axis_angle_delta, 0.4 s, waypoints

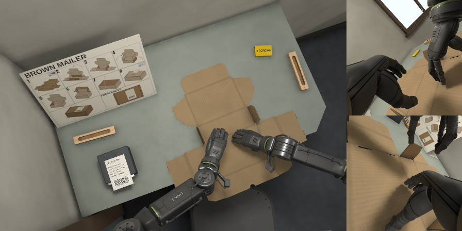R 402 9 775, 0 0 -100, 50 87 0, 81, tips 13 -11 103, 18 89 104, 3 90 105, -11 90 102, -24 88 86. L 418 117 853, 40 -18 -90, -80 41 -44, 52, tips 13 -9 104, 18 -74 105, 4 -74 105, -10 -72 102, -23 -74 92. Base. Camera 295 308 2092, 18 -2 -98, -8 -100 1

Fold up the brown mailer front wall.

right position: 0.9 0.9 0.1; rotation: -0.01 0.01 1.00 20.7; thumb: 0.1 0.0 0.0; index: 0.0 0.0 0.0; middle: 0.0 -0.1 0.0; ring: 0.0 0.0 0.0
left position: -11.3 -1.6 -0.9; rotation: -0.13 -0.39 0.91 19.8; gripper: 4.2; thumb: 0.1 -0.9 -0.1; index: 0.0 0.6 0.0; middle: 0.0 0.4 0.0; ring: 0.0 0.3 0.0; little: 0.0 0.4 0.0
base: 0.0 0.0 0.0
